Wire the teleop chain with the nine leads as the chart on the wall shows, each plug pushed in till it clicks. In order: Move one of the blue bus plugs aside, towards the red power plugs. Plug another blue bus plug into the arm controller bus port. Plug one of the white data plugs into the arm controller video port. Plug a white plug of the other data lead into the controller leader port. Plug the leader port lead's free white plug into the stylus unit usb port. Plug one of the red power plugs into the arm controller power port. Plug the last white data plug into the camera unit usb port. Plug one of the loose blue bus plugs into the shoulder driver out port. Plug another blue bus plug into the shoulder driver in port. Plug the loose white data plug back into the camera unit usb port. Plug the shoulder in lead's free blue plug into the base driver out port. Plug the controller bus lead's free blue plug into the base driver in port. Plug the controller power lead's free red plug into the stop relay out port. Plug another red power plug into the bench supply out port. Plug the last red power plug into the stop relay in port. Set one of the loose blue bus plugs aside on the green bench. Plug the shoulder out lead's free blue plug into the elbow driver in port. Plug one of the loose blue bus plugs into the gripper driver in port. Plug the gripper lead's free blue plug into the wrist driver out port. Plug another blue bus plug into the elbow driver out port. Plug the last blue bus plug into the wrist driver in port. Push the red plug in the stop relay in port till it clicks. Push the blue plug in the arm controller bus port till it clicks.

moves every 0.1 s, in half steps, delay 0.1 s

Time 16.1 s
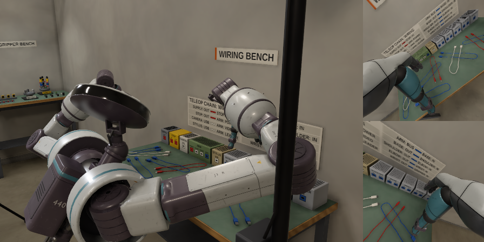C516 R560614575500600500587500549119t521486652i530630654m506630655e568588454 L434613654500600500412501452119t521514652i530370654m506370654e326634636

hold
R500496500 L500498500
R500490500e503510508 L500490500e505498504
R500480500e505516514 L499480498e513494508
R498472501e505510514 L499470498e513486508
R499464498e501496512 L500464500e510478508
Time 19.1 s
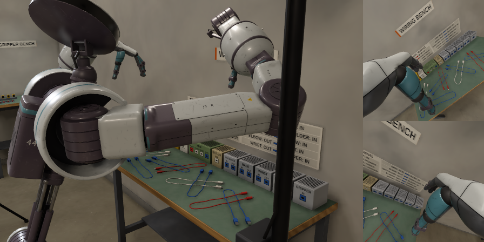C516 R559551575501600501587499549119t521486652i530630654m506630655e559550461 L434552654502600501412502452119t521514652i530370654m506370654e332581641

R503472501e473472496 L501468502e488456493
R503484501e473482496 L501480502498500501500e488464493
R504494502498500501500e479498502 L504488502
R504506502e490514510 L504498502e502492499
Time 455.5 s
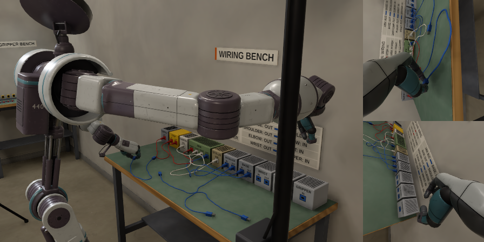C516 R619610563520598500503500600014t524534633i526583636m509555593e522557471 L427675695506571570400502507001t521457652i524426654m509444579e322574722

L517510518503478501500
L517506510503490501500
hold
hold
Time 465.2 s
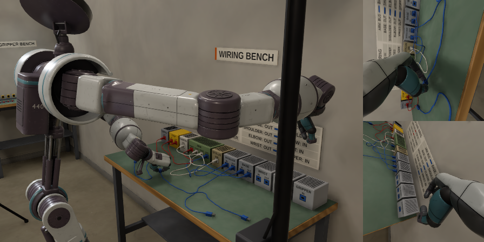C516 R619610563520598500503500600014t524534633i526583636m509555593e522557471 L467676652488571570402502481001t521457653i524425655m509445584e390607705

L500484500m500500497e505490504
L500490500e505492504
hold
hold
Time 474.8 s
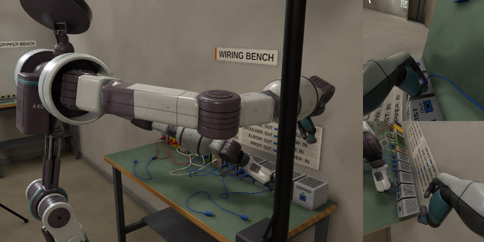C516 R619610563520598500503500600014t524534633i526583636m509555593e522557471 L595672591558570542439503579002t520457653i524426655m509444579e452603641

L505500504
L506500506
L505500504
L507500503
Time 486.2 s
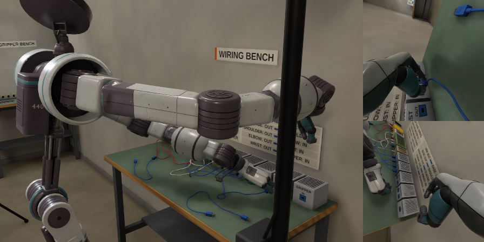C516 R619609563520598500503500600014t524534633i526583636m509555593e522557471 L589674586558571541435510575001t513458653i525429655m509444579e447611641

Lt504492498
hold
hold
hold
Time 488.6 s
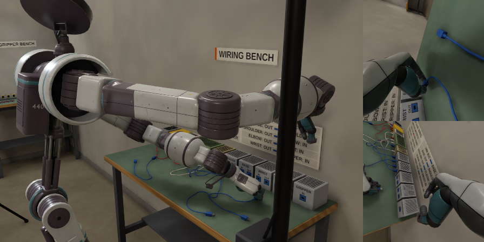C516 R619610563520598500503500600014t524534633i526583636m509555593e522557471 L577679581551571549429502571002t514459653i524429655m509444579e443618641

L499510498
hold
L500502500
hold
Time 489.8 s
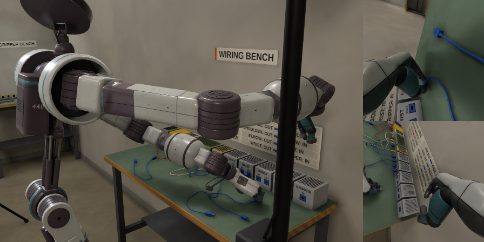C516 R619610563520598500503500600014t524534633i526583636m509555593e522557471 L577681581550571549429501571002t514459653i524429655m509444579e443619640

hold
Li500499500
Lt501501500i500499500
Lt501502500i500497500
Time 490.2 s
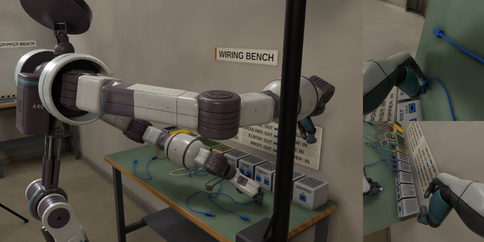C516 R619610563520598500503500600014t524534633i526583636m509555593e522557471 L577681581550571549429501571005t514461653i524428655m509444579e442619640

Lt502506500i499492500m500500502
Lt504506500i498488500m500501506
Lt505504500i498489500m500503507
Lt504501500i499496500m500501508
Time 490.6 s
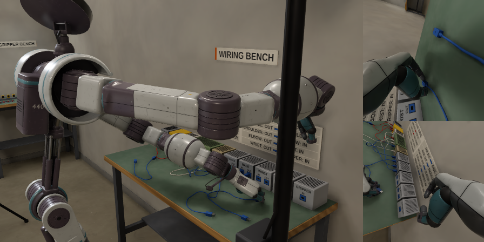C516 R619610563520598500503500600014t524534633i526583636m509555593e522557471 L577681581550571549429501571015t517467653i523418654m509445583e442619640

Lt503499500i500501500m500499505
Lt503499500m500499505
L500498500
Lm500500503
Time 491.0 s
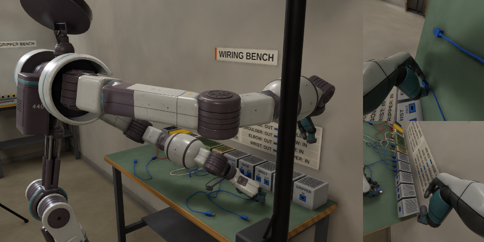C516 R619610563520598500503500600014t524534633i526583636m509555593e522557471 L577681581550571549429501571015t521467653i523417655m509446590e443619640

L500488500t502499500m499500502
L500474500t501499500i500501500
L501458502499498498500t500495499i500505499m500500498
L501452502t500494499i501506499m500500496
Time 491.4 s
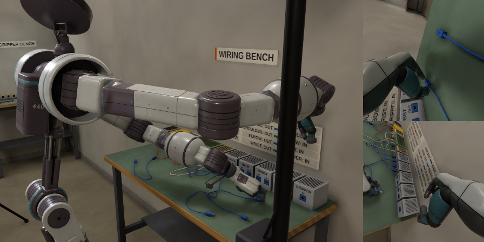C516 R619610563520598500503500600014t524534633i526583636m509555593e522557471 L577677581551571549429501571014t522466653i523418655m508446592e443618641

L500448500t499501500i500499500m500500501
L499446498
L500454500t499504501e510476515
L500468500
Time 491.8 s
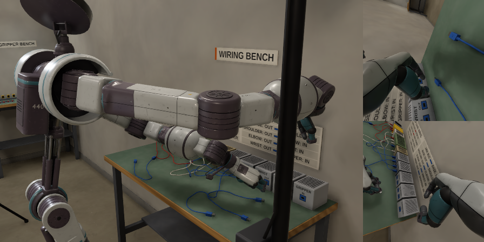C516 R619610563520598500503500600014t524534633i526583636m509555593e522557471 L577666581551571549429502570013t522465653i523418654m508446592e444615644

L502482499
hold
hold
hold
L499500503500512500500
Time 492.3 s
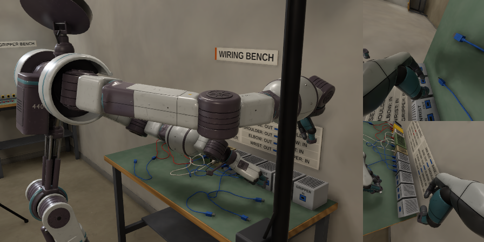C516 R619610563520598500503500600014t524534633i526583636m509555593e522557471 L577663581551571549429502570014t521466653i523418654m508446593e445612646

L496500505500524500500
L495500511499528496500
L494502509498528489500
L494504509494532480500
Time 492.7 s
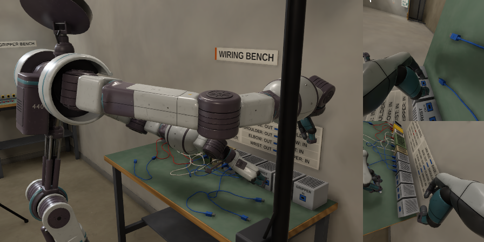C516 R619609563520598500503500600014t524534633i526583636m509555593e522557471 L577663581557570543438502578014t521466653i523418654m508446593e444610651

L495502511489540473500
L493506512490548478500
L495504513490554485500
L499500513492554491500
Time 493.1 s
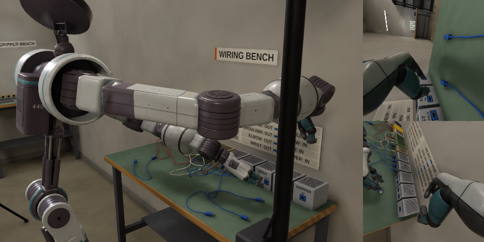C516 R619610563520598500503500600014t524534633i526583636m509555593e522557471 L577663582576562522462514591014t521466653i523418654m508446593e438609662

L501500516495550496500
L503502515498546501500e564360488
L503500515503546505500e557390466
L500502510508548509500e550420452
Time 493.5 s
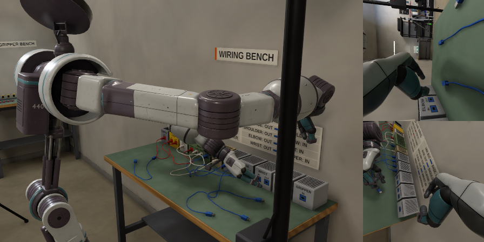C516 R619610564520598500503500600014t524534633i526583636m509555593e522557471 L577663583582557493496518598014t521466653i523418654m508446593e448583668

L501498509512542511500e545436445
L502498506519534514500e540444441
L503496505523528513500e534454443
L502496503522524511500e526468449
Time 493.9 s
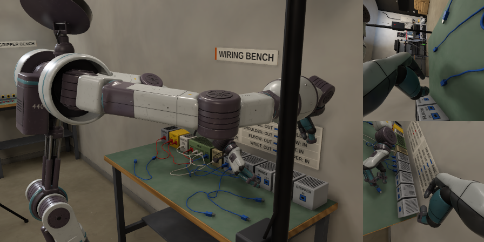C516 R619610564520598500503500600014t524534633i526583636m509555593e522557471 L576663584573563475523511597014t521466653i523418654m508446593e457570659

L499500503516522509500e518492459
L499500503508522504500e511514471
L502502506504516502500
L502502503501508502500
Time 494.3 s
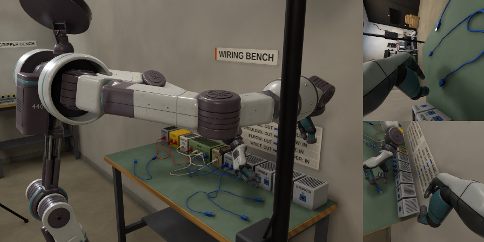C516 R619610563520598500503500600014t524534633i526583636m509555593e522557471 L576663584565570471539502592014t521466653i523418654m508446593e461568651

hold
hold
hold
L501518497500496500500e494524502
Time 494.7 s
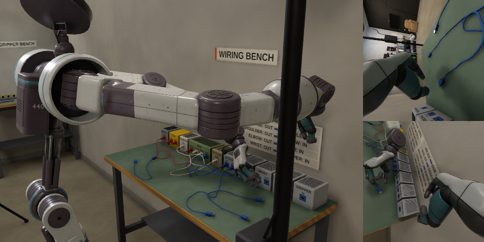C516 R619610563520598500503500600014t524534633i526583636m509555593e522557471 L576663585564570469542502591014t521466653i523418654m508446593e461569649

L504538495500492500500e490544500
L503552493501492502500e489554495
L504546495500494500500e493548493
L502538496500496500500e492540491
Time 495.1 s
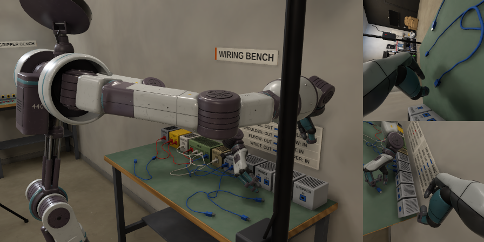C516 R619610563520598500503500600014t524534633i526583636m509555593e522558471 L577670584564571471539502592014t521466653i523418654m508446593e460577648

L499532498e492534488
L499518498502498499500e494520492
Le496506498
L500500500
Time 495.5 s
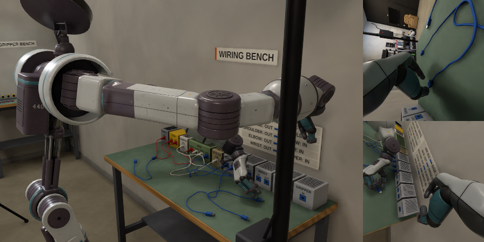C516 R619609563520598500503500600014t524534633i526583636m509555593e522557471 L577676583565571473537502593014t521466653i523418654m508446593e459583646

hold
hold
hold
L501498502
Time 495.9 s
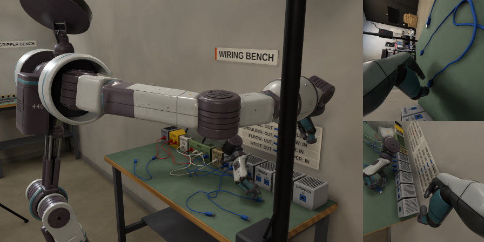C516 R619610563520598500503500600014t524534633i526583636m509555593e522557471 L577676583565571473536501593014t521466653i523418654m508446593e459583646

hold
L501500502
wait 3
L500504500500498500500t500498500i500501500
L497510499500494500500t500497500
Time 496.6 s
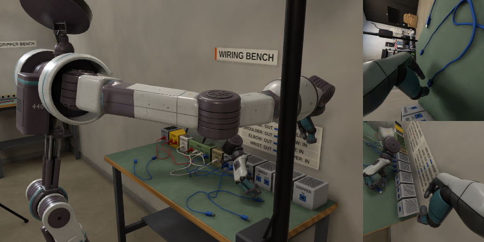C516 R619610563520598500503500600014t524534633i526583636m509555593e522557471 L577676584565571473536501593014t521466653i523418654m508446593e459583646

L497516499498492501500t500493499i500504499m500500498
L498516501500492500500t500499500i500501500m500500501
L500516500t500499500m500500501
L500516500t500496499i500503500m500500499
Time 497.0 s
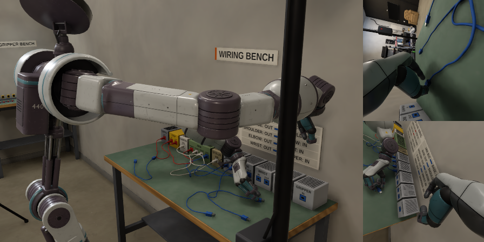C516 R619610563520598500503500600014t524534633i526583636m509555593e522557471 L577679584566571476532502595008t521462653i523420654m508446592e458585647

L499514498t500502500i500500501m500499500
hold
Lm500500501
L500502500
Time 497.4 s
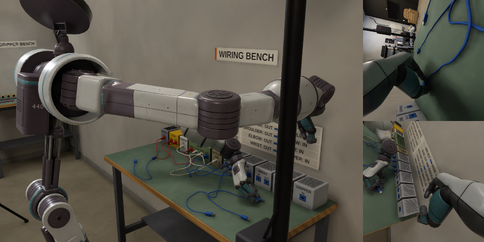C516 R619610563520598500503500600014t524534633i526583636m509555593e522557471 L577681584567571477532502595009t521462653i523420655m508445592e458586646

hold
hold
L502500499t500497500i500504500
Lt500495500i500506500
L503500501500500500500i501506500
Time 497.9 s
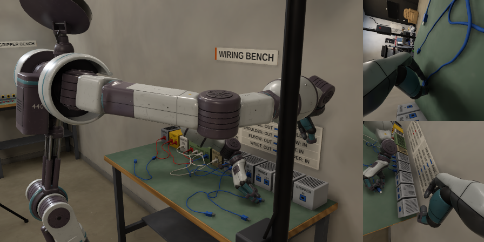C516 R619610563520598500503500600014t524534633i526583636m509555593e522557471 L577681584567571477532502595009t521463653i523422655m508446593e458587646

Lt500496500i501507499
Lt500496500i501507499
Lt500499500i500504499
Lt501494498i501508497m500500498e495510503
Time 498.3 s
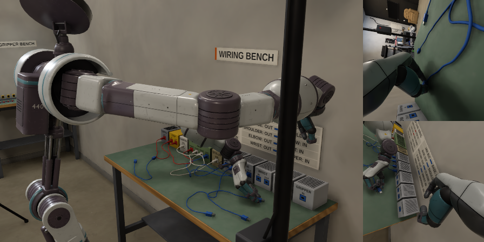C516 R619610563520598500503500600014t524534633i526583636m509555593e522557471 L577681584567571476532502595003t521459653i524426656m508446593e458587646

L500500500t501488496i502513495m500501496
L500496500t501490497i501509497
L500490500t501490497i501510497m500500496e497502509
L500482500t501495499i501506499m500500496e495500513
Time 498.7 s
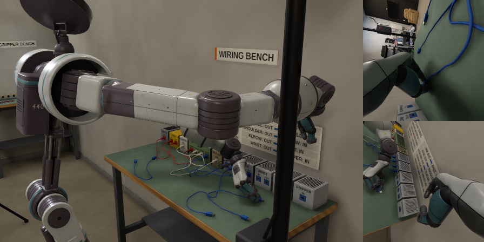C516 R619610563520598500503500600014t524534633i526583636m509555593e522557471 L577680584567571477532502595001t521459653i524427655m508447589e457588647

L499478498i501506499m500500496e497494517
L502472499t501496499m500500496e500486517
L500474500i501506498m500500496e498490516
L500478500e497494514
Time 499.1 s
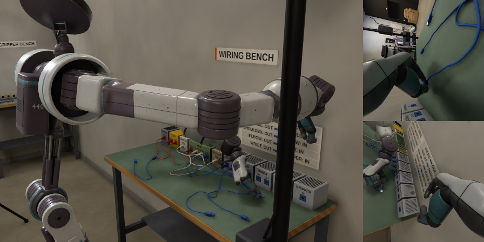C516 R619610563520598500503500600014t524534633i526583636m509555593e522557471 L577676584567571477531501595002t521459653i524427655m509446584e456586650

L500480500t501494498m500499497e497496509
Le499500506
hold
L501500502
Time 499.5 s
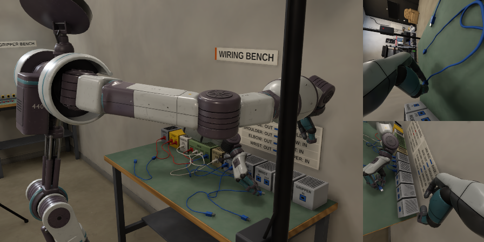C516 R619609563520598500503500600014t524534633i526583636m509555593e522557471 L577673584567571477532502595003t521459653i524427655m509445580e456585652

hold
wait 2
L499502498
L499502498
hold
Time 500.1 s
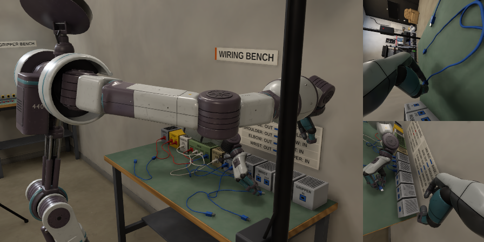C516 R619610563520598500503500600014t524534633i526583636m509555593e522557471 L577673584567571477532502595003t521459653i524427655m509445580e456585652

hold
hold
L508486502500490500500
L517472503497480499500e493492522
